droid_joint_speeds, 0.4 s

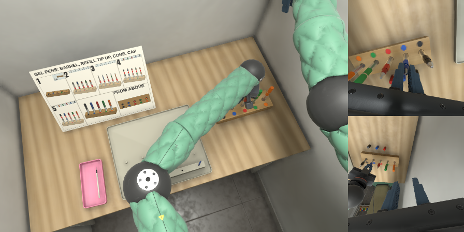R joints 108 -13 115 46 51 100 -46, 993 -385 413, -30 -8 -95, 28 -96 -1, 30. L joints 87 5 -99 72 89 -80 -145, 849 -185 126, 0 0 -100, 53 85 1, 11. Torso joints 724. Base. Camera 534 220 1068, 34 -14 -93, -38 -92 0

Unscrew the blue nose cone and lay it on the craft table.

[0.00, 0.00, 0.00, -0.01, 0.00, 0.01, 0.00, 0.73, 0.01, -0.01, -0.01, -0.01, 0.04, 0.00, 2.02, 1.00, -0.007, 0.000, 0.000, 0.000]
